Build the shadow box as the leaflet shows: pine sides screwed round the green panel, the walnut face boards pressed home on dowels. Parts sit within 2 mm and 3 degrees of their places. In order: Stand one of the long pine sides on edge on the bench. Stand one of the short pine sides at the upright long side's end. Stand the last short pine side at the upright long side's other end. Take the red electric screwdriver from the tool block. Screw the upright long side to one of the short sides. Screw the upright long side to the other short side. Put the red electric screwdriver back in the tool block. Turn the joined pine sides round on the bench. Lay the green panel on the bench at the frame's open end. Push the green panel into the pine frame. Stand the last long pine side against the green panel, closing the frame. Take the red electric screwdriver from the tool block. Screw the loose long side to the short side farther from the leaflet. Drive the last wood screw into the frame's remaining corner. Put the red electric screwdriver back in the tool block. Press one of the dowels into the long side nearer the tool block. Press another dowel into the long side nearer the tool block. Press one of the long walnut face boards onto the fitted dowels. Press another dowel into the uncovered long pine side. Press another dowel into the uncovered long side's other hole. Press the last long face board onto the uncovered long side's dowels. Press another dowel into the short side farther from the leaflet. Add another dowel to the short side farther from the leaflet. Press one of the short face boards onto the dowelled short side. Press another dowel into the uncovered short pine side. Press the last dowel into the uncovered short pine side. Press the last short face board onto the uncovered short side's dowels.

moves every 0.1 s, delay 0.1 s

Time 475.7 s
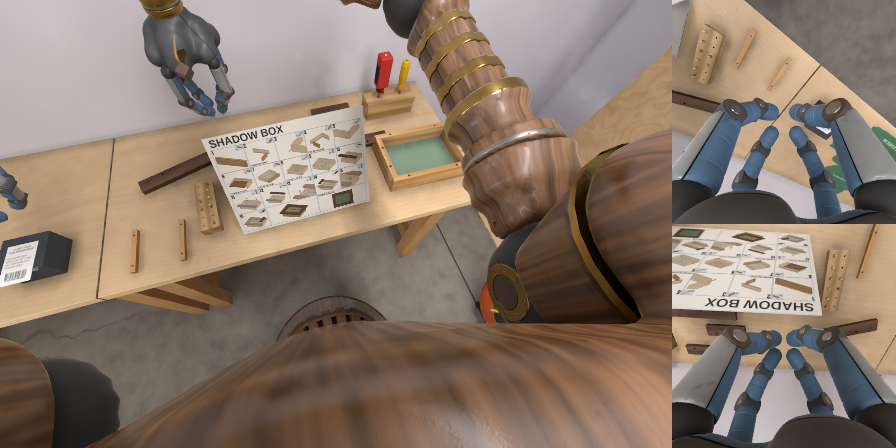C565 R431602375501600500410501543017t500482679i518500678m500519679r482500678e535551372 L348601309500600500511500401028t500523679i523500678m500476679r476500679e336528205

hold
hold
hold
hold
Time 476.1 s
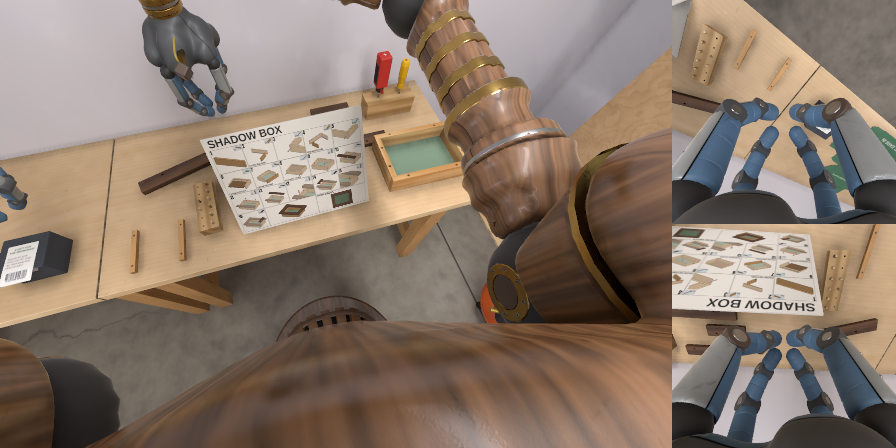C565 R430602375500600500410500543017t500482679i518500678m500519679r482500678e532551371 L346601309500600500511500401028t500523679i523500678m500476679r476500679e334528205

hold
R502499499
hold
hold
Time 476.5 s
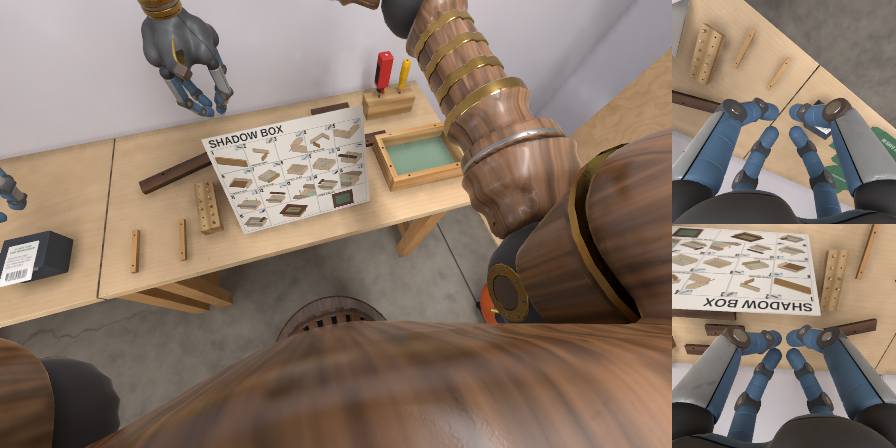C565 R430602374501600500410500543017t500482679i518500678m500519679r482500678e533551371 L347601309500600500511500401028t500523679i523500678m500476679r476500679e335528205

R489499495
R474500489
R462502484
R455505483e456500485
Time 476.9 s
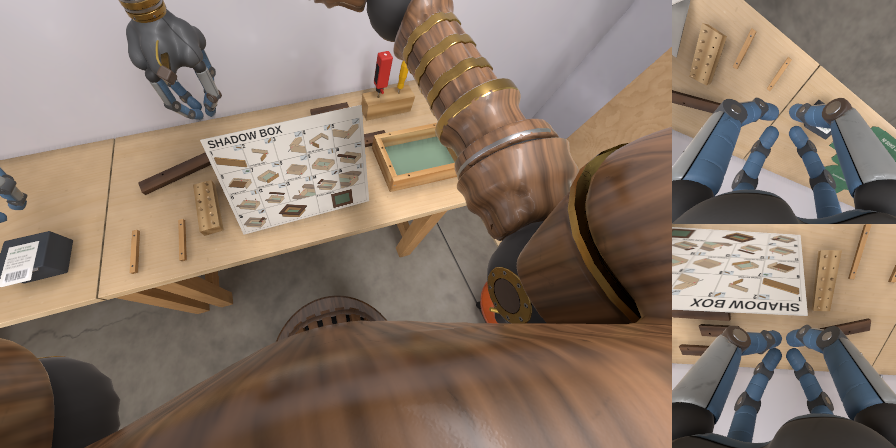C565 R420603371501600499410501543017t500482679i518500678m500519679r482500678e522552369 L346601309500600500511500401028t500523679i523500678m500476679r476500679e335528205

R455512482e456503483
R459519483e458508482
R467531487e468516485
R476540490e476521488
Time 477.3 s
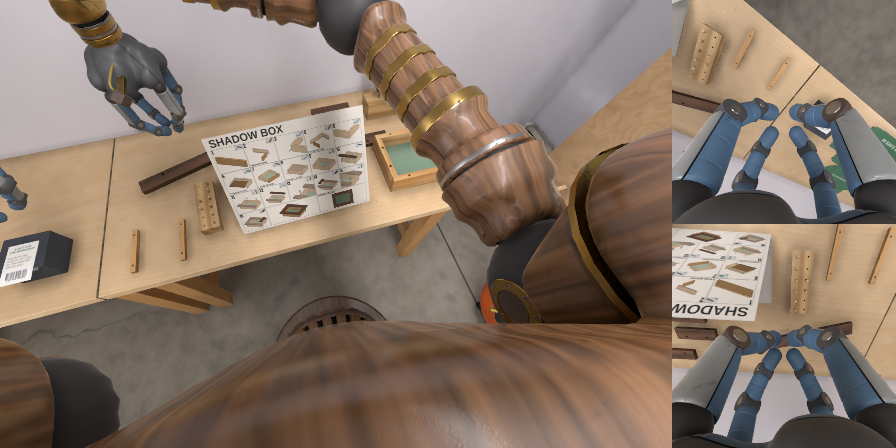C565 R401612364501600499410501543017t500482679i518500678m500519679r482500678e505555362 L347602309500600500511500401028t500523679i523500678m500476679r476500679e335528205

R486547494e486525493
R494551497e494530496
R498549499e497528497
R502552499e501528498
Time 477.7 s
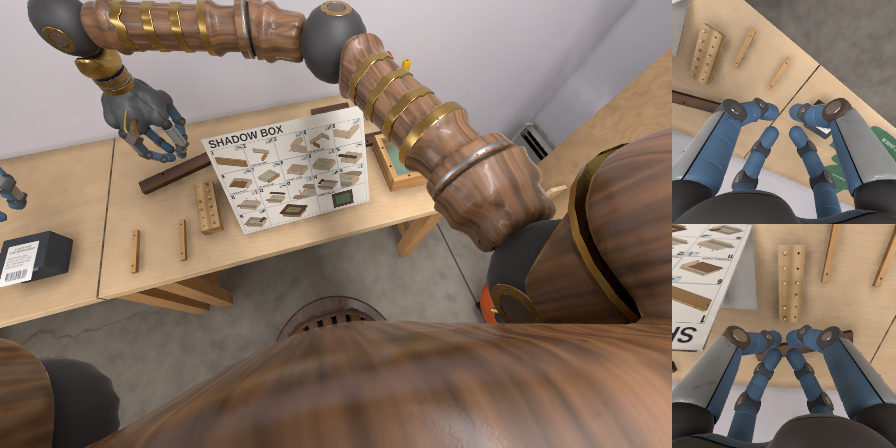C565 R397631363501600500410501543017t500482679i518500678m500519679r482500678e501563360 L347601309500600500511500401028t500523679i523500678m500476679r476500679e335528205

R502550499e500528497
R502548499e500527496
R501543499e499523495
R502540499e497523494
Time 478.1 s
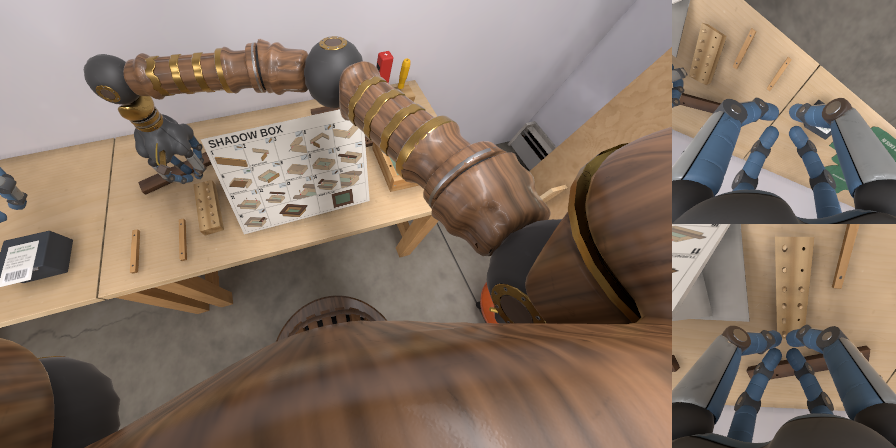C565 R397655363501600500410501543017t500482679i518500678m500519679r482500678e501577359 L347601309500600500511500401028t500523679i523500678m500476679r476500679e335528205

R502533499e498519494
R501524499e498512495
R501512499
hold
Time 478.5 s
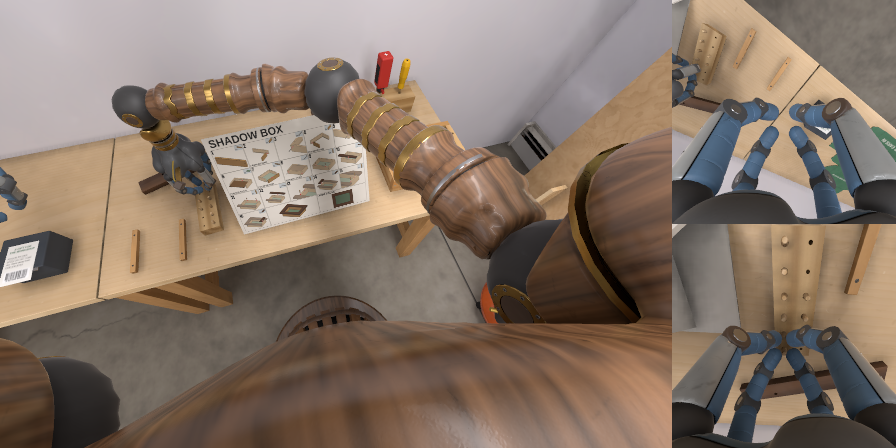C565 R397666363501600500410501543017t500482679i518500678m500519679r482500678e500582357 L347601309500600500511500401028t500523679i523500678m500476679r476500679e335528205

hold
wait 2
R501499500
R500499500
hold
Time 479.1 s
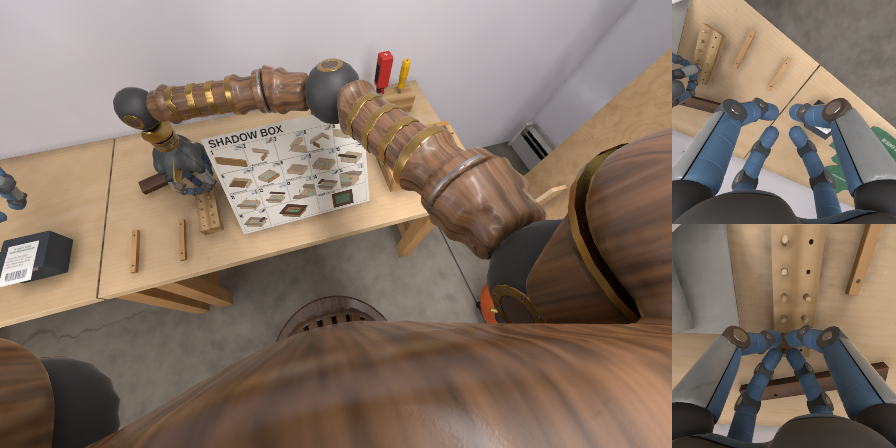C565 R397666363500600500410500543017t500482679i518500678m500519679r482500678e500583357 L347601309500600500511500401028t500523679i523500678m500476679r476500679e335528205

hold
hold
R502502498
R503505498
R502507499
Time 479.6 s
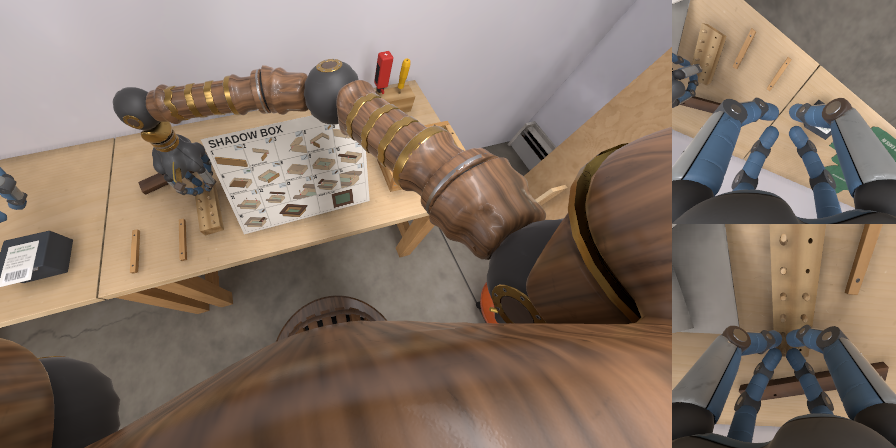C565 R396667363500600500410500543017t500482679i518500678m500519679r482500678e500583357 L347601309500600500511500401028t500523679i523500678m500476679r476500679e335528205

R502508499
R501508499
R501506499
R501504499
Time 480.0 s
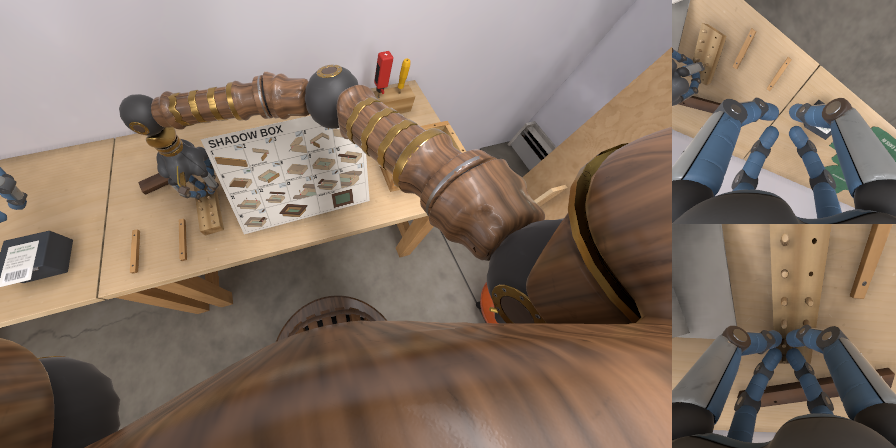C565 R397671363501600500410501543017t500482679i518500678m500519679r482500678e500585356 L347601309500600500511500401028t500523679i523500678m500476679r476500679e335528205

R501503499
hold
hold
Rt500502500i498500500m500498500r502500500
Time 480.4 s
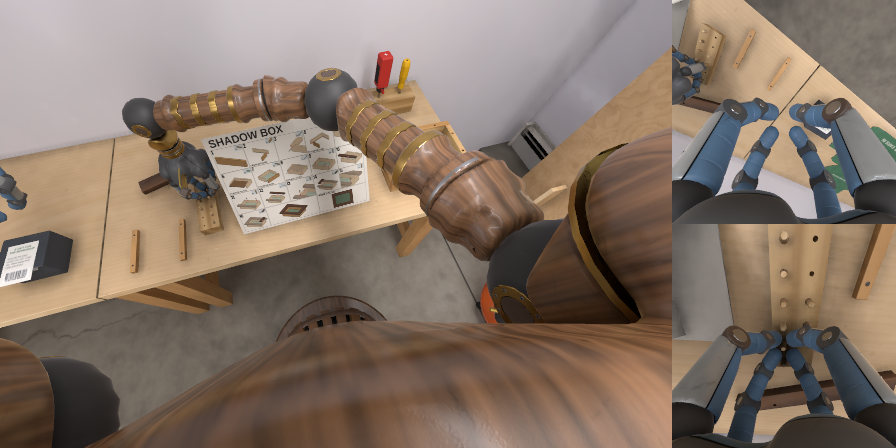C565 R397672363500600500410500543016t500482679i518500678m500518679r482500678e500586356 L347601309500600500511500401028t500523679i523500678m500476679r476500679e335528205

Rt500505500i496500500m500496500r504500500
Rm500495500
Rt500505500i496500500m500495500r505500500
Rt500505500i496500500m500495500r505500500
Rt500505500i495500500m500495500r505500500
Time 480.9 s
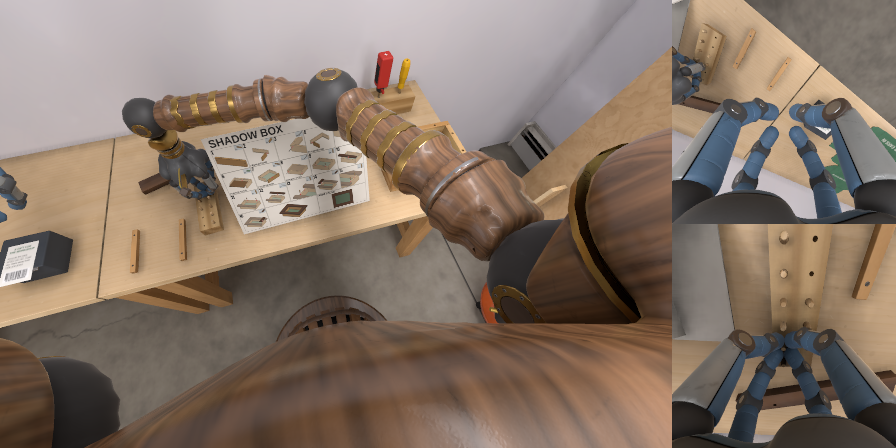C565 R397672363500600500410500543006t500488679i514500679m500513679r486500679e500586356 L347601309500600500511500401028t500523679i523500678m500476679r476500679e335528205

Rt500500499i495500500m500500499r501500500
Ri494500499m500500499r500500499
Rt500504498i497500498m500496498r504500498
Rt500508497i493500495m500490496r509500495
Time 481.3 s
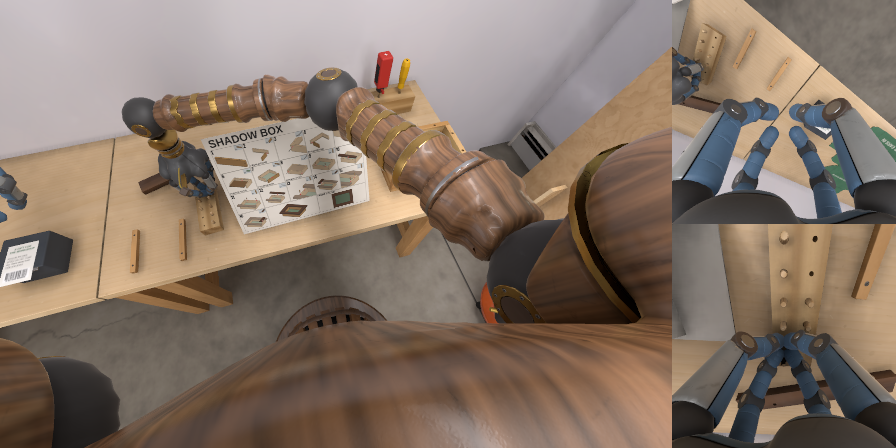C565 R396672363500600500410500543006t500488679i511500680m500514679r487500680e500586356 L347601309500600500511500401028t500523679i523500678m500476679r476500679e335528205

Rt500510496i489500493m500486494r514500493
Rt500510495i487500492m500485492r515500492
Ri488500493
hold
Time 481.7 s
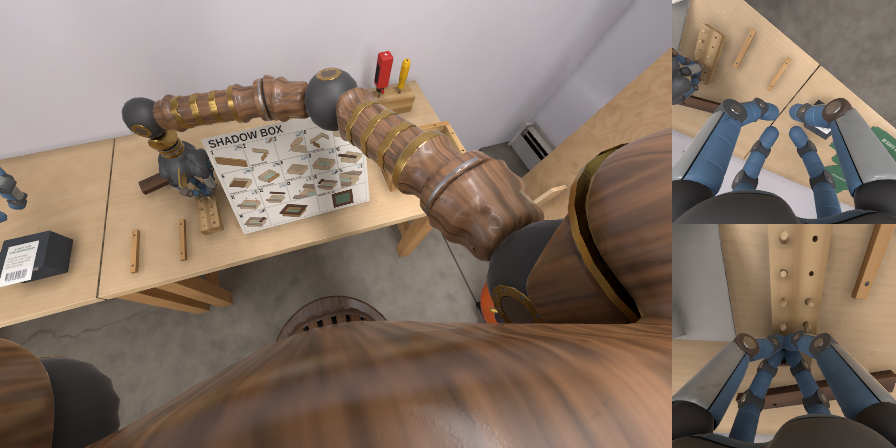C565 R397672363500600500410500543002t500490679i510500679m500512680r488500679e500586356 L347601309500600500511500401028t500523679i523500678m500476679r476500679e335528205

hold
hold
hold
R502499499
hold
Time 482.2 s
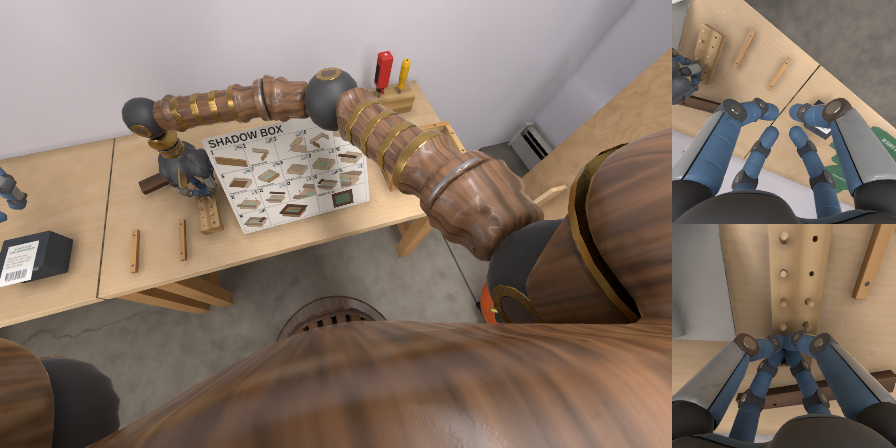C565 R397672363500600500410500543002t500490679i510500679m500512680r488500679e500586356 L347601309500600500511500401028t500523679i523500678m500476679r476500679e335528205

hold
hold
R501497499i489500494
R501495499
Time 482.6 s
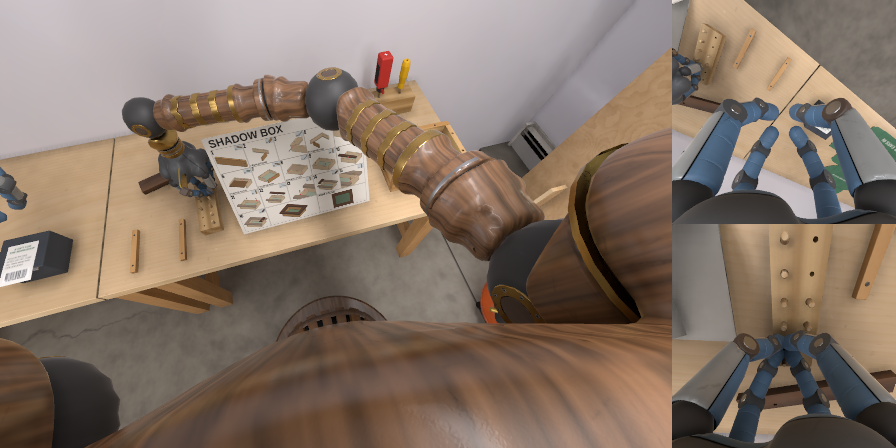C565 R397672362500600500410500543002t500490679i510500679m500512680r488500679e500586356 L347601309500600500511500401028t500523679i523500678m500476679r476500679e335528205

R501493499
R501491499
R501488500
R501484500500501501500
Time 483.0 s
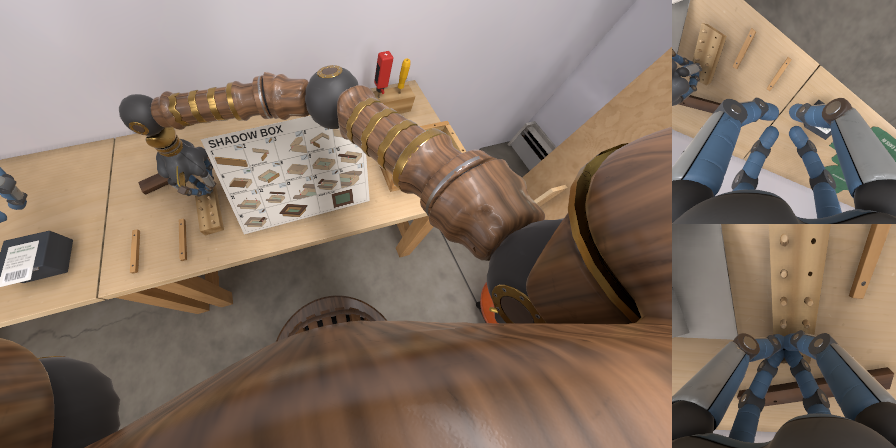C565 R397669362500600500410500543002t500490679i510500679m500512680r488500679e500584357 L347601309500600500511500401028t500523679i523500678m500476679r476500679e335528205

R501476501e497488502
R499470505500502500500t501510494i490501494m500485491e496481501
R494466514500507500500
R491464523500512500500
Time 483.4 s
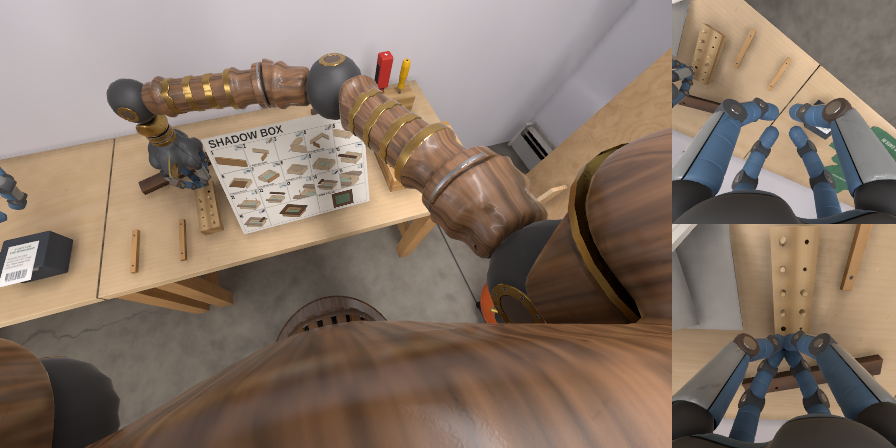C565 R396660364500600500411500545002t500490679i510500679m500512680r488500679e501579358 L347601309500600500511500401028t500523679i523500678m500476679r476500679e335528205

R494464531500514500500t501509495i492500496m499487492r512500494
R501466534500515500500t501508496i494500497m499488493r510500495
R519474533500513500500t501508496e508485507
R535481530501510500500t501508495
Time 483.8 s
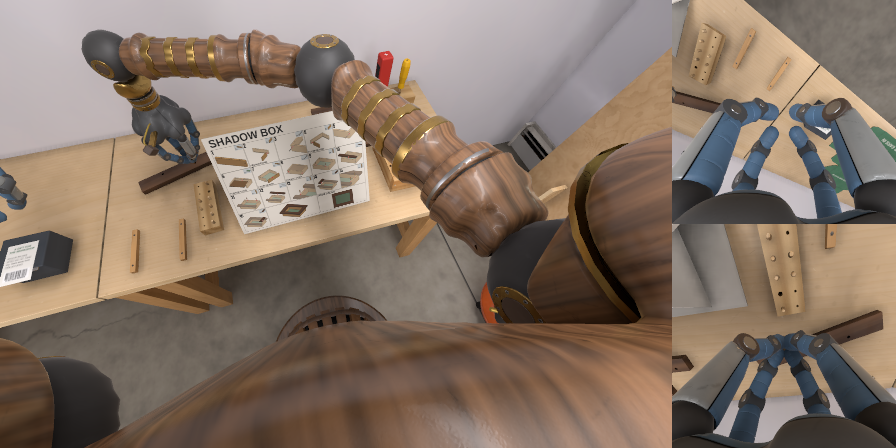C565 R395643378500600499423500564002t500490679i511500679m500512679r488500680e500570359 L347601309500600500511500401028t500523679i523500678m500476679r476500679e336528205

R545488526501507500500t501509494i492500495m499486492r512500493
R548492521500505500500t501509495
R549496518499504500500t501510495e542502517
R549497516500504500500t501510494i491501495m499484491r513500492e544500515
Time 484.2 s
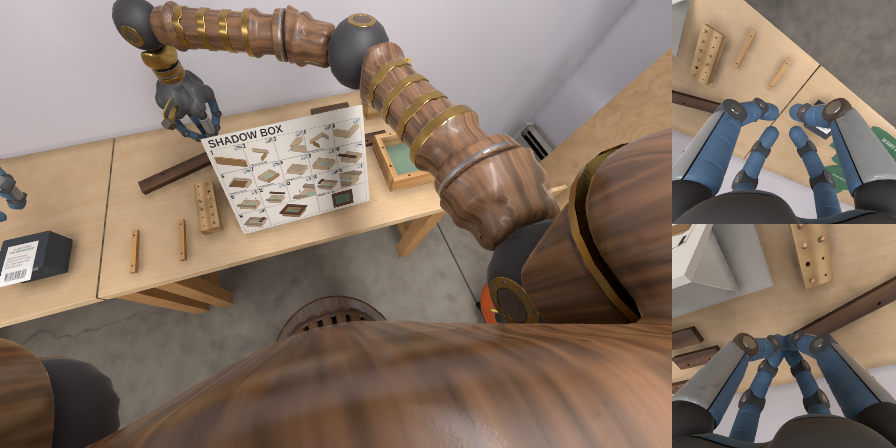C565 R414639389500600500430499572002t500490679i510500679m500512679r488500680e519569368 L347601309500600500511500401028t500523679i523500678m500476679r476500679e335528205

R550498516500503499500t501510494e543501512
R551499515499502499500t501510494e541501510
R551499516499502499500t501510494e541501508
R551498516500503499500e540501506
